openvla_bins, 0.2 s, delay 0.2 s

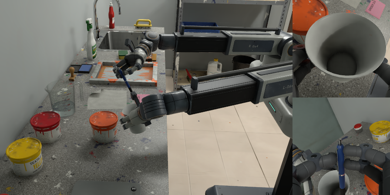R -93 -84 1052, -47 62 -63, -79 3 62, 8, tips 0 -14 129, 12 11 131, -12 10 131. L -40 82 1072, -26 22 94, 87 -37 33, 70, tips 0 47 145, 12 -41 147, -12 -39 146. Camera 724, 2 -87 -49

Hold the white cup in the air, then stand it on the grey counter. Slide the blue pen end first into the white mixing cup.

123 132 122 124 128 130 0 128 128 128 128 128 128 128 128 128 128 128 128 128 128 128 111 128 128 128 128 128 128 128 128 128
